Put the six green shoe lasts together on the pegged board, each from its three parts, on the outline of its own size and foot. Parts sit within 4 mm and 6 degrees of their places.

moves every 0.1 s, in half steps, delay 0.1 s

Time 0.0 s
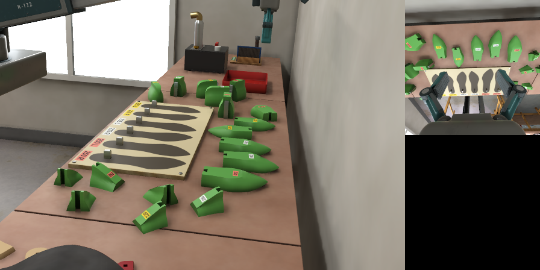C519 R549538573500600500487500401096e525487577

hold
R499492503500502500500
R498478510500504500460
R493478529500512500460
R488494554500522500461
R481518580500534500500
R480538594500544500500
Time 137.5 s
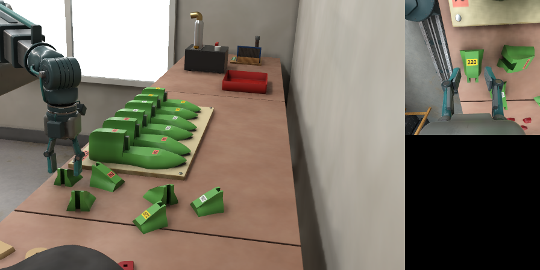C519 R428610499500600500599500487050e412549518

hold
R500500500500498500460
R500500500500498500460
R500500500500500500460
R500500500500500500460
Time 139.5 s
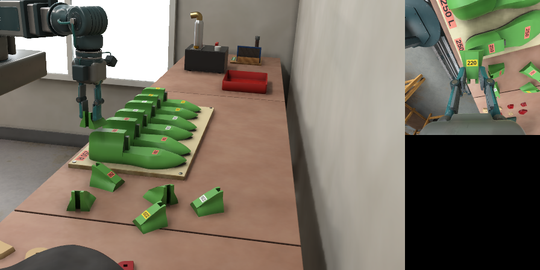C519 R437583531500600499592500461026e417528544

R542496639502540499500
R542496639502542499500
R542496639502542499500
R542496639502544499500
R542496639502544499500
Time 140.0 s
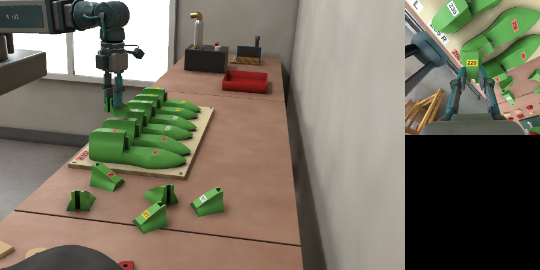C519 R447582563500600499575499434026e424527572

R542496639502544499500
R542496639503544501500
R542496639503544501500
R542496639503544501500
R543496640502542499500
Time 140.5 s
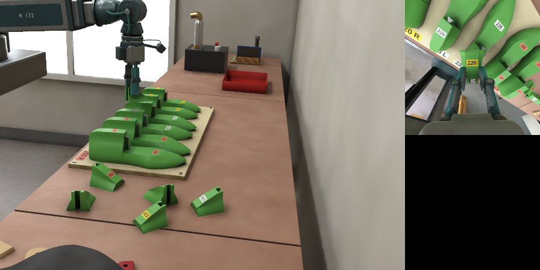C519 R455581589500600499553500415026e430526590

R545496639502542499500
R545496639502542499500
R544496638502542499500
R542496639502540499500
R542498639502540499500
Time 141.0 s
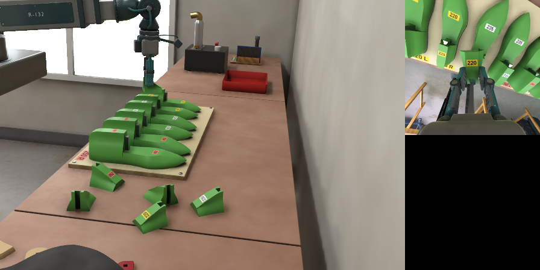C519 R464580620500600499522499403026e440525618

R545500639500538500500
R545504639501538502500
R544508638503536501500
R538514627502532499500
R534520611502526499500
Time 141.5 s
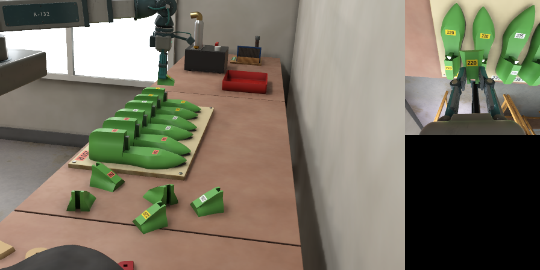C519 R473580646500600499498499400026e448525637

R525528582502518499500
R517532552502512499500
R508530528
R502524512
R500514504500500500500
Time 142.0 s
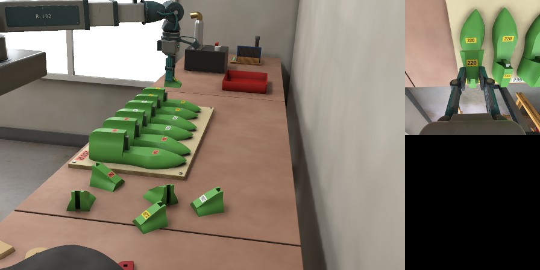C519 R477587660500600500487500401026e454531651

R500508500
hold
hold
hold
R499510498
R497518499
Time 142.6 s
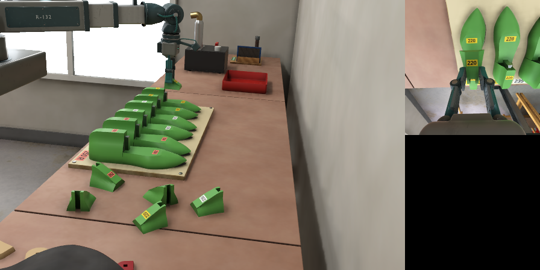C519 R477588660500600500487500401026e454532651

R497524499
R498522501
R498518501
R500518500
R500518500
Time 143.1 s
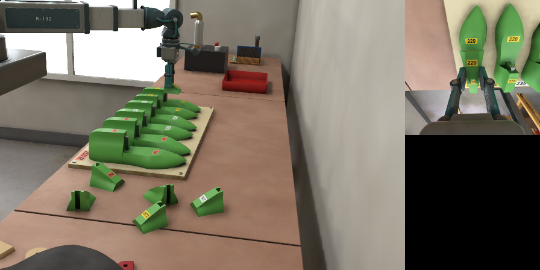C519 R476592660500600500487500401026e453536651

R500520500
R500520500
R500522500
R500516500
hold
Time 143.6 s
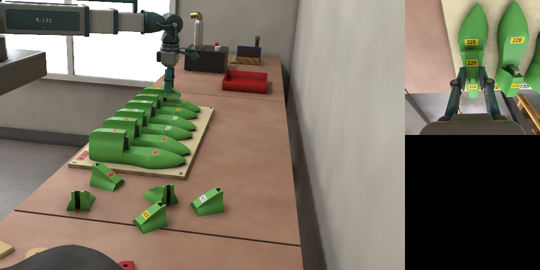C519 R476596660500600500487500401026e453538651

hold
hold
R500508500
R500518500
R500522500
R500518500
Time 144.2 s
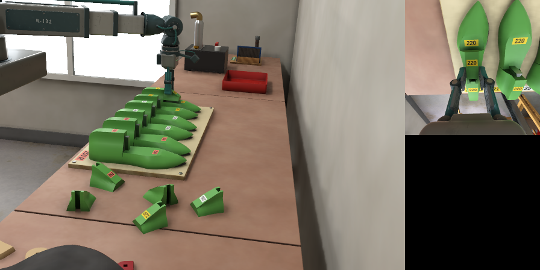C519 R476599660500600500487500401026e453541651

R500510500
R500504500500500500521
hold
hold
hold
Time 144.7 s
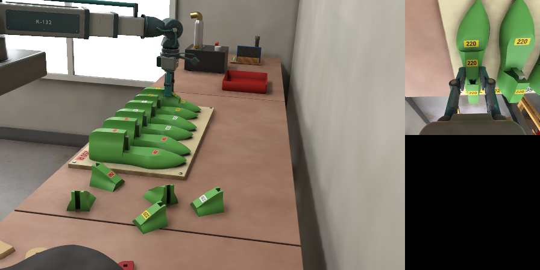C519 R476601660500600500487500401034e453542651

R500500500
hold
R500498500
R500480500
R499458498
R501440488500504500500
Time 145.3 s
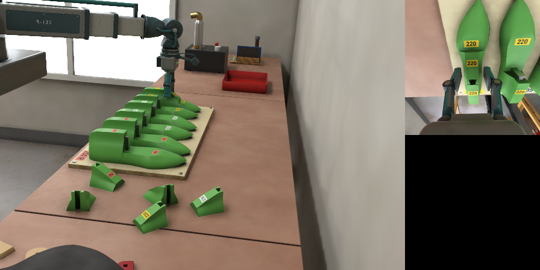C519 R476599660500600500487500401047e453540651

R501434472500508500503
R503444437500518500500
R506458404500526500500
R506476375500536500500
R506488363500540500500
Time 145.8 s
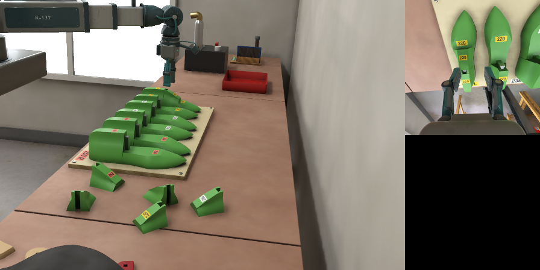C519 R477588650500600500477500403050e453531640

R506496358500544500500
R508500358500546500500
R508502358498548501500
R506506358498550501500
R506506358498550501500
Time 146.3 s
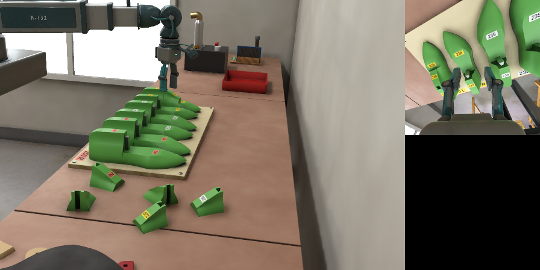C519 R478587623500600501450501413050e454531620

R505506361498550501500
R507506365497550499500
R506506367497550499500
R506506370499548498500
R506506370500548500500
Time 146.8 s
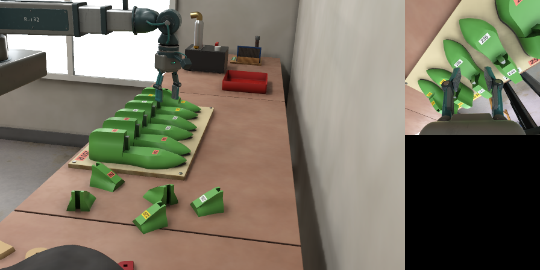C519 R480588594500600500422500437050e455532596

R507506372500548500500
R507506372498550501500
R507506372498550501500
R505506373498550501500
R506506375500550500500
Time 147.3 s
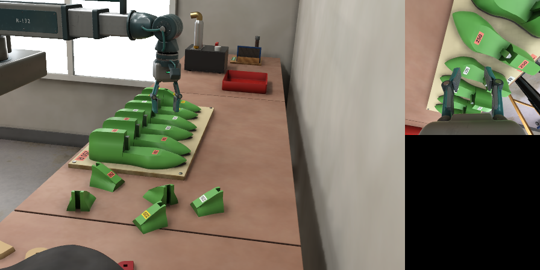C519 R481589567500600501405500468050e457533573

R506504375500550500500
R507504372498550501500
R507504372498548501500
R507506372498548501500
R506506370499548498500
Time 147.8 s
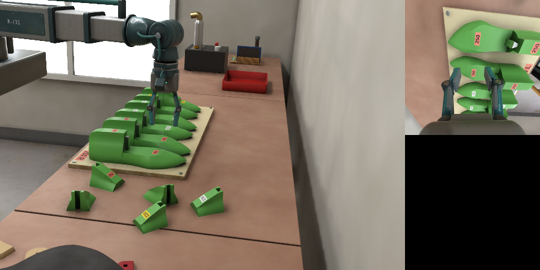C519 R482591538499600501400499507050e460534546

R505506368497550499500
R506506367498550501500
R507506365498550501500
R508506362500550500500
R507506360500548500500
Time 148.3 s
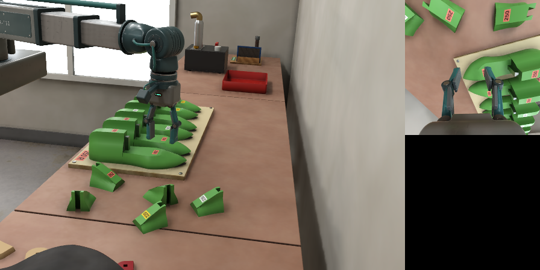C519 R484592513500600500408499538050e463535526

R506508358500548500500
R506510358498548501500
R506512358497546499500
R506516358497544499500
R507522365500540500500
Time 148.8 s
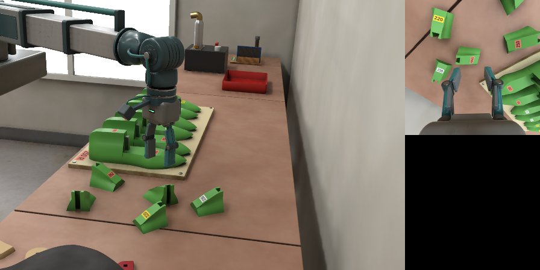C519 R485593484500600501427499568050e466536499

R507528381500534500500
R506532404500528500500
R503532437498518501500
R501530463498510501500
R500522484
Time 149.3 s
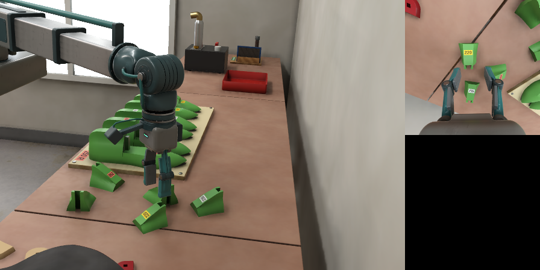C519 R486600460500600501445499584050e468542477

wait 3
R500500500
hold
hold
R500512500
R499526503
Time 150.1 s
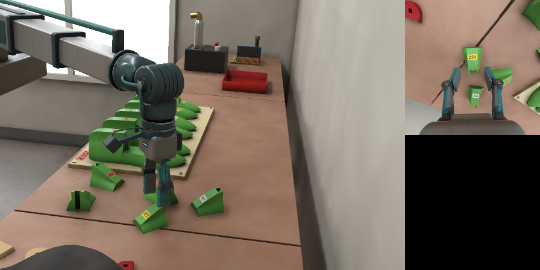C519 R486602459500600500446500584050e468544476

R499538503
R501540502
R500534500
R500526500
hold
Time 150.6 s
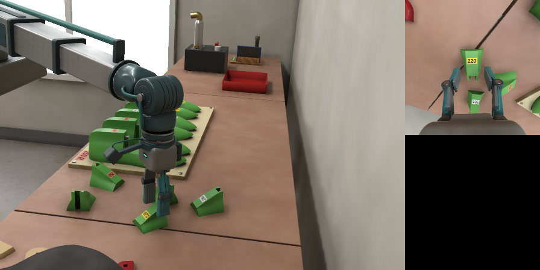C519 R486608459500600500446500584050e468549476

hold
hold
R500500500500500500460
R500500500500500500460
R500500500500500500460
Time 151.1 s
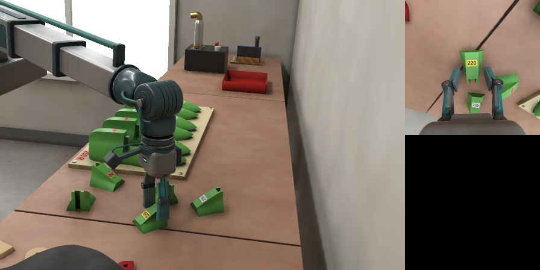C519 R486610459500600500446500584046e468551476

R500500500500500500460
hold
hold
R500490500
R501470502
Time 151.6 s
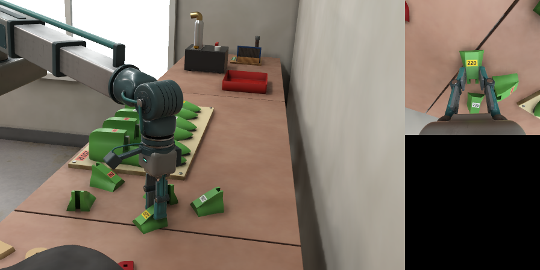C519 R486610459500600500446500584026e468551476

R498444517499494498500
R496422543500486500500
R495418575500476500500
R494426603500466500500
R492442622500460500500
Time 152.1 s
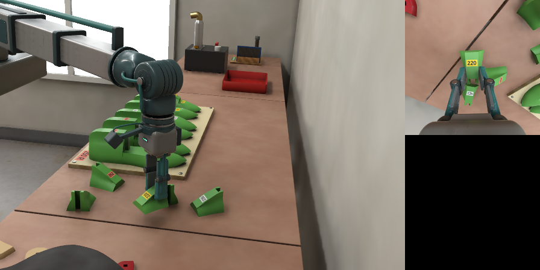C519 R486599464500600500441500581026e467541482

R490456630500454500500
R490468630502452499500
R489478628502452499500
R492482625502452499500
R491486623501452502500
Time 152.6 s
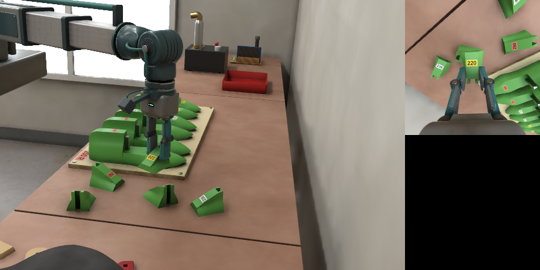C519 R484590490500600500419500558026e464533506

R491486620501450502500
R491488616501450502500
R491488616500450500500
R492490613500452500500
R491490611500452500500
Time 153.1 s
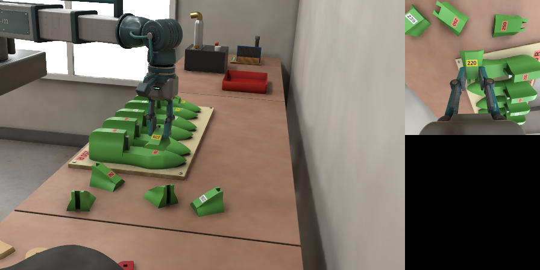C519 R482587518500600500402500522026e460530533

R493488610502452499500
R493488610502452499500
R492488608502452499500
R490488609500450500500
R490488609500450500500
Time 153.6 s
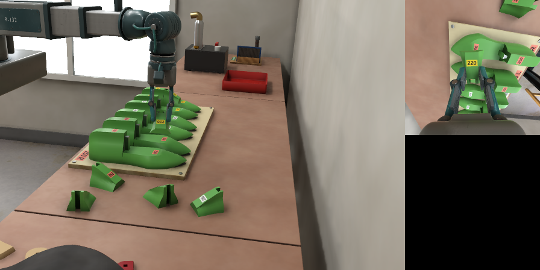C519 R481584539500600500400500491026e458529549

R490490609501450502500
R492490608501452502500
R492490608501452502500
R493488610502452499500
R491488611502452499500
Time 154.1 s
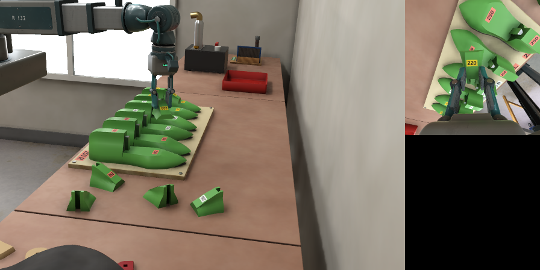C519 R479582561499600500410499457026e455527569

R492488613502452499500
R492488613500450500500
R491488616500450500500
R490488618500450500500
R491490620503452501500
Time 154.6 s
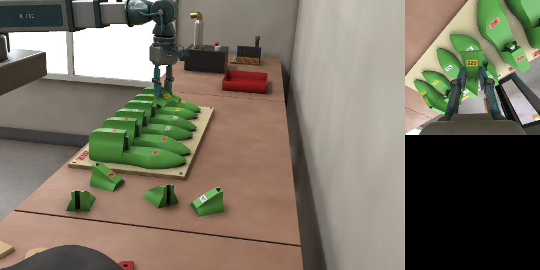C519 R477580585500600499431500428026e452525589

R491490623503452501500
R492492625503452501500
R490496630500452500500
R490502634500452500500
R490514630500454500500
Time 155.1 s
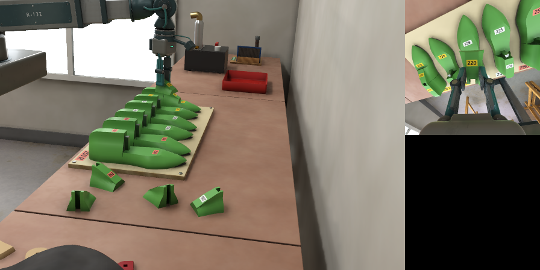C519 R475578611500600500460500408026e451524610

R491526616502460499500
R493536590502470499500
R495542559502482499500
R498540530501490502500
R499532512
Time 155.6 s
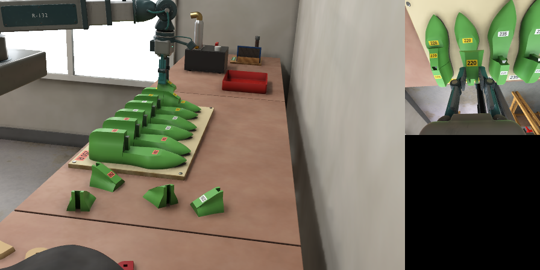C519 R473583633500600499485499401026e449528628

R500520504
R501510502
R500504500
R500502500
hold
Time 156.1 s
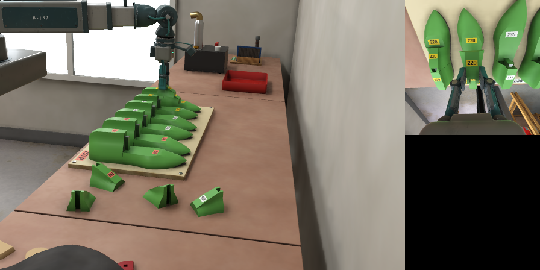C519 R474588635499600500487500401026e450532629

hold
R498510501
R498518501
R498524501
R498522501
R500520500
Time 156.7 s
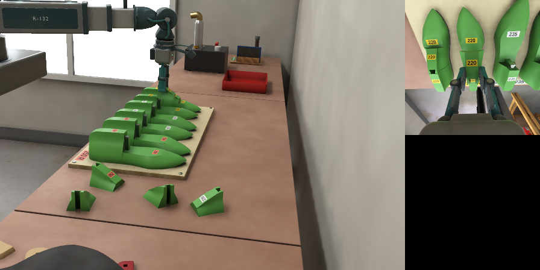C519 R473591635499600500487500401026e449534630

R500516500
R500518500
R500518500
R500522500
R500522500
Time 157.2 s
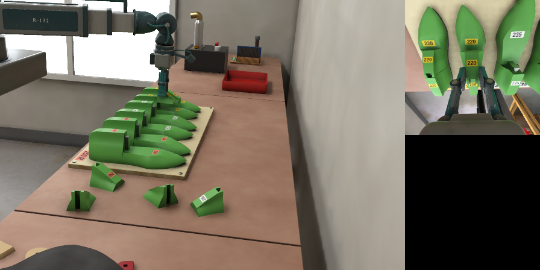C519 R473594635499600500487500401026e449537630

R500516500
hold
hold
hold
R500510500
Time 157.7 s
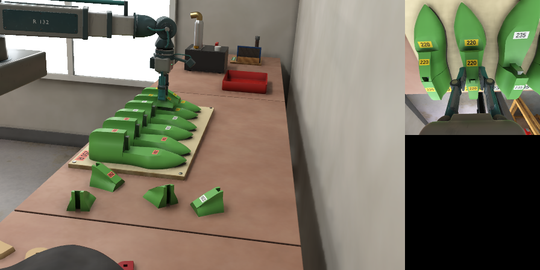C519 R473597635499600500487500401026e449539630

R500518500502502499500
R500522500
R500518500
R500510500
R500506500500500500521
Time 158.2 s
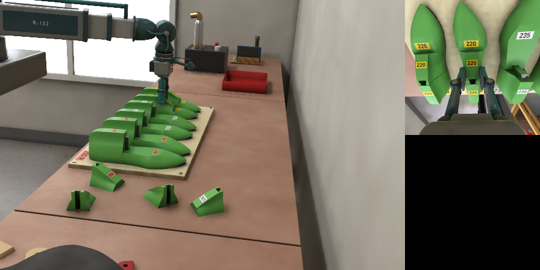C519 R473600635500600500486500401026e449542629

hold
hold
hold
hold
hold
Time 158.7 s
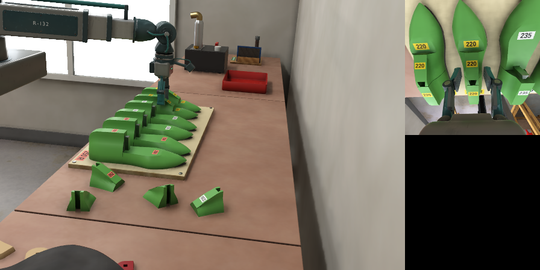C519 R473601635500600500486500401047e449542629

R500496500
R500478500
R499458498
R498440488500498500500
R495434469500494500505
R488442434500484500500
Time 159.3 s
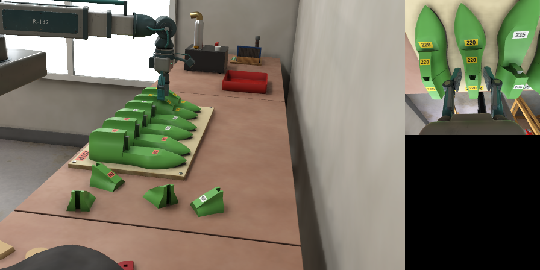C519 R473594634500600501487500401047e449535628

R481458401498474501500
R476474374498466501500
R476486361499462498500
R476494357499458498500
R473498356499456498500
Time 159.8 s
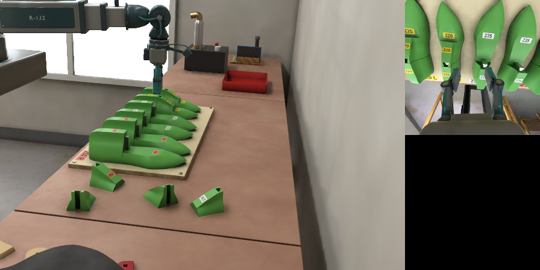C519 R470587615500600500505500400052e445531613

R473502356498456501500
R473502356498454501500
R475504355498452501500
R475504355498452501500
R476504357498452501500
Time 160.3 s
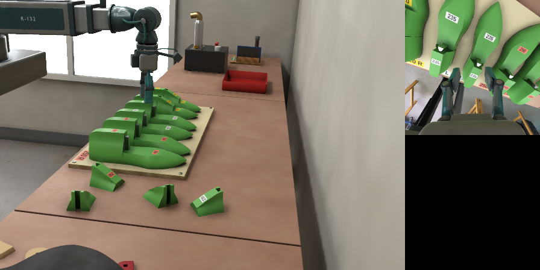C519 R464587585500600501536501407052e439531588

R474504358497450499500
R474504358497450499500
R473504356497448499500
R475504355498450501500
R475504355500450500500
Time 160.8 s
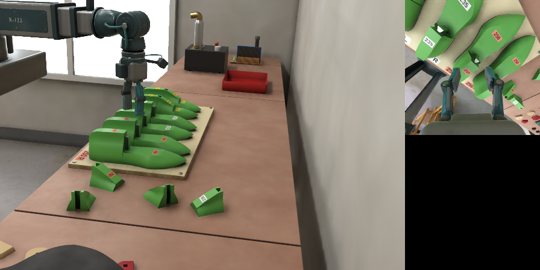C519 R459587555500600500566500425052e435531564

R475504355500450500500
R475504355498450501500
R476504357498450501500
R476504357498452501500
R474506358497452499500
